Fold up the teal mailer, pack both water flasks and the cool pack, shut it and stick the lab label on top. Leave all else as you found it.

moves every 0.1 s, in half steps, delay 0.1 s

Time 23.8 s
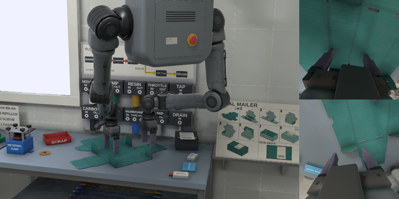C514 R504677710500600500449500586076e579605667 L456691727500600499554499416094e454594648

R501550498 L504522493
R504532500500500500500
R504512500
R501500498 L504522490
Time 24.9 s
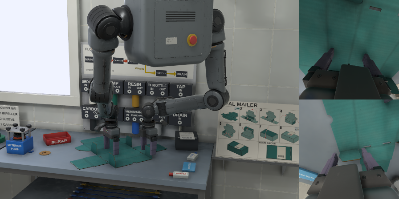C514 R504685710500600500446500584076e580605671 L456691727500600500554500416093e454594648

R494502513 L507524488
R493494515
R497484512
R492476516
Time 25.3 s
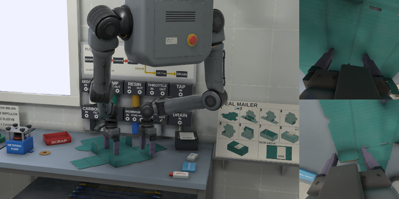C514 R503684712500600499446501584078e578606671 L456691727500600500554500416093e454594648

R490472520
R487472525
R484476530 L509524486
R482478532
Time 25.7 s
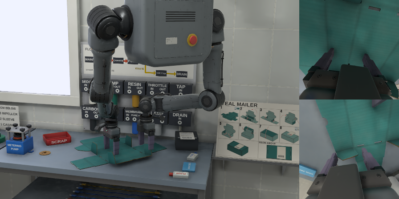C514 R500679715501600499446502584079e573606670 L456691727500600500555500416092e454594648

R480482535
R479488537
R479494537
R480500535
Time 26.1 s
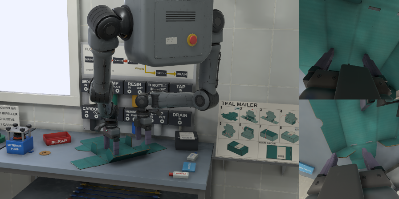C514 R496675722501600498446502584078e566606672 L456691727500600500555500416092e454594648

R481508533
R482514532
R487518528
R496518514
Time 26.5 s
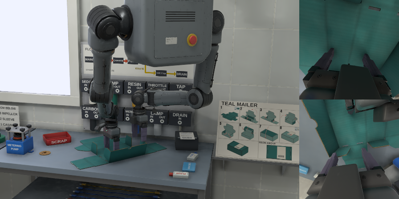C514 R491674729501600499446502584076e561605678 L456691727500600500555500416092e454594648

hold
hold
hold
L510480485500500500468
L514436478
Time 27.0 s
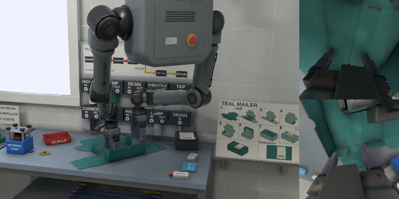C514 R491674730500600499446501584076e561605679 L456691727500600500555500416093e454596645

L518408471
L523410456
L533436429
L538464410
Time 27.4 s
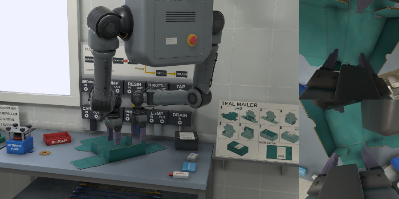C514 R491674730500600499446501584076e561605679 L461673719500600501554501416060e458603629

L541484401
L540500402
L528530433
L511556467
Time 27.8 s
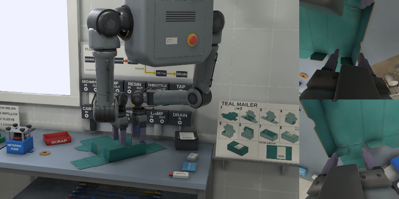C514 R491674730500600499446501584076e561605679 L470671700500600500555500416060e460606611

L501564491
L499562497
L501540498
hold
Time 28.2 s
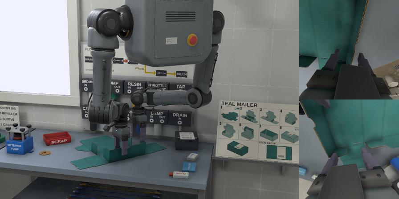C514 R491674730500600499446501584076e561605679 L470684698500600500555500416060e456606613

hold
hold
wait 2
L502502497
hold
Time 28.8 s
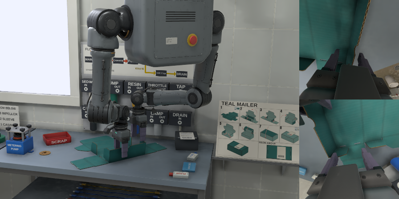C514 R491674730500600499446501584076e561605679 L470685698500600500555500416060e456606613

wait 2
L500500496500500500460
L500500496500500500460
L501502498500500500460
hold
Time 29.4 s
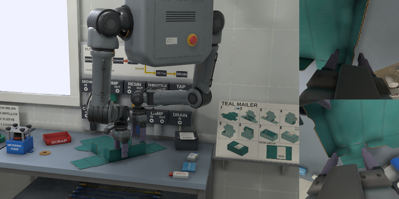C514 R491674730500600499446501584076e561605679 L470685697500600500555500416060e456606612

L501500498
L499500497500500500460
L499500497500500500465
hold
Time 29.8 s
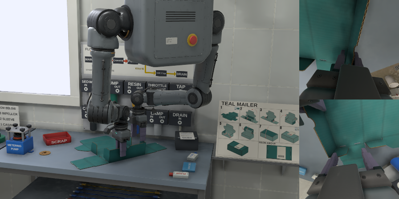C514 R491674730500600499446501584076e561605679 L470685698500600500555500416020e456606612

hold
hold
hold
L502502497
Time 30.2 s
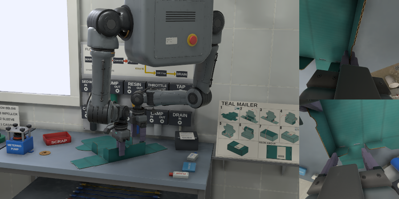C514 R491675730500600499446501584076e561605679 L470684698500600501555501416007e456606612

L502502497498500499500
hold
R497502508
R485490528
R468484551
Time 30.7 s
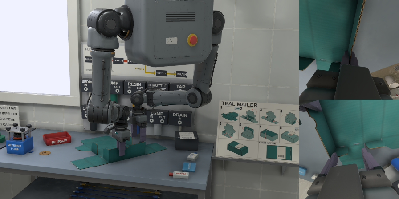C514 R490674732500600499446501584076e559605681 L470684697500600500555500416007e456606612

R460490563
R458500566
R457504568
R466502550
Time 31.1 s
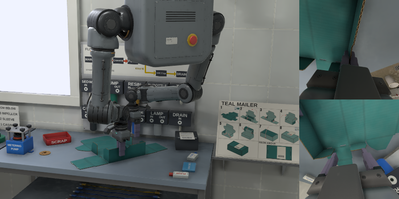C514 R481674746500600500446500584076e549600694 L470684697500600500555500416007e456606612

R485500524
hold
hold
R500500500
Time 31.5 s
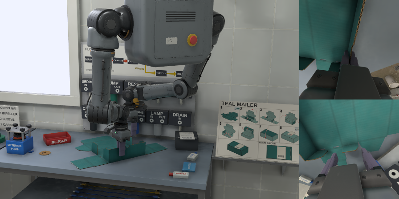C514 R479673749500600500446500584076e547599697 L470684697500600500555501416007e456606612

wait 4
R498502499
hold
hold
R500502500
hold
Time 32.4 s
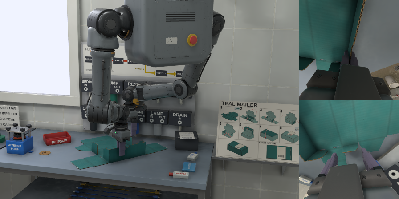C514 R478674749500600500446500584076e547599697 L470684697500600500555501416007e456606612

B499500500
B492500500
R500500500 B481500500
B475500500
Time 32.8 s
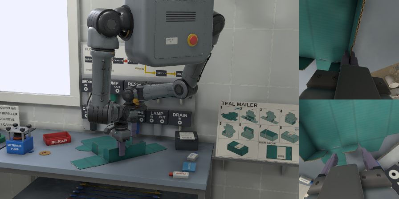C514 R479674748500600500446500584076e548599694 L471684696500600501555501416007e458606609

B480500500
hold
hold
hold
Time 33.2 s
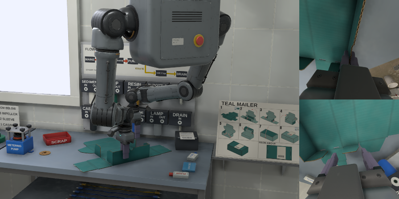C514 R483674741500600500446500584076e551599689 L475685689500600500555501416008e460606604

hold
hold
hold
R499522502 L500508500
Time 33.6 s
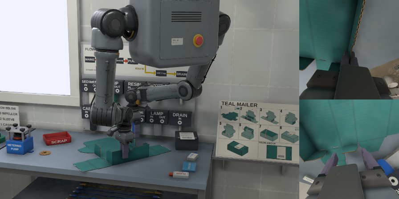C514 R483674742500600500446500584076e551599690 L475685690500600500555500416007e460606605

R499544502 L501514498
R501552503
R503548499
R507532493
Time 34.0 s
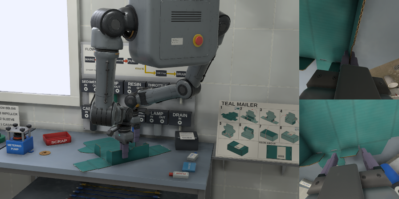C514 R482683742500600500446500584076e549596693 L475685690500600501555501416007e460606605

R512512484
R510496485
R511486486
R515480481
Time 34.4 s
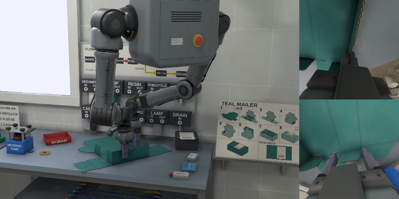C514 R484684740499600500446499584077e552598691 L475685690500600500554500416007e460606605

R519476477
R519476474
R521480471
R523484467 L502514497
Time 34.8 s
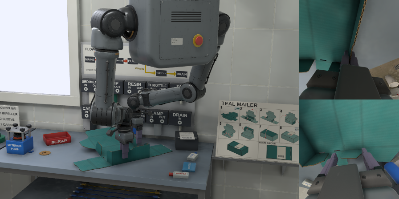C514 R486679737499600501446499584078e557601685 L475685690500600500553500415007e460606605

R525488464
R523490463
R523494463
R527504460
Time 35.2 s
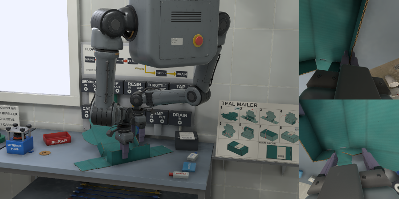C514 R490675731499600501446498584078e562604679 L475685690500600500553500415008e460606605

R528510459
R529516457
R528524459
R524526470
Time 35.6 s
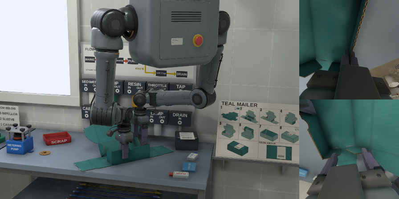C514 R494674725498600503446496584077e568605673 L475685690500600500553500415008e460606605

hold
R514524485
R513524487
hold
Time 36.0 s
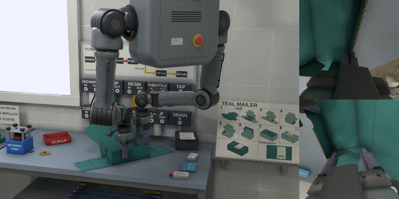C514 R495674723497600504446495584077e569605673 L475685690500600500553500415008e460606605

R513524487490498494485
R515524484
R518524478
R519524477493500493500
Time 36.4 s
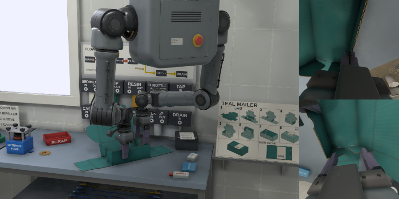C514 R495674723497600503446496584077e569606672 L475685690500600500553500415008e460606605

R519524477
R516520482
R516518482
hold
